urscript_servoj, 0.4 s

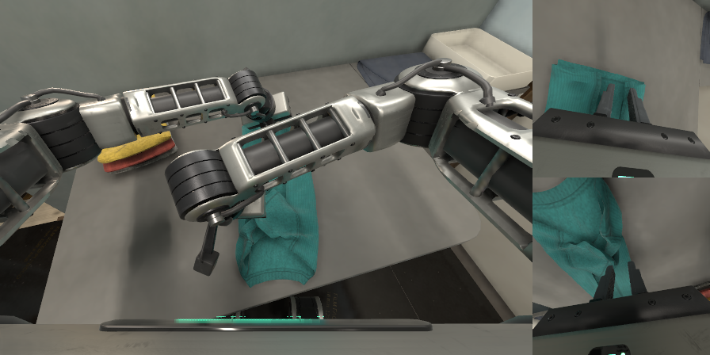R joints 77 0 -99 114 -120 100 -66, 297 49 851, 31 -8 -95, 0 100 -9, 24. L joints 68 16 -86 78 -132 53 77, 573 -30 825, 50 -32 -80, 0 -93 37, 24. Torso joints 384. Base. Head 0 56. Camera 111 0 1245, 56 0 -83, 0 -100 0
servoj([1.3399, -0.0041, -1.7255, 1.9889, -2.0974, 1.7402, -1.1547]) # right
rq_move(199) # right
servoj([1.1925, 0.2708, -1.5025, 1.3642, -2.3070, 0.9321, 1.3514]) # left
rq_move(198) # left
set_torso([0.384])
set_base([0.000, 0.000, 0.0000])
set_head([-0.0006, 0.9801])

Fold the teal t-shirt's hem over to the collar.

servoj([1.4009, -0.0135, -1.7286, 1.9978, -2.0399, 1.7192, -1.1337]) # right
servoj([1.2071, 0.2860, -1.4947, 1.3883, -2.2930, 0.9500, 1.3488]) # left
set_head([-0.0006, 0.9777])
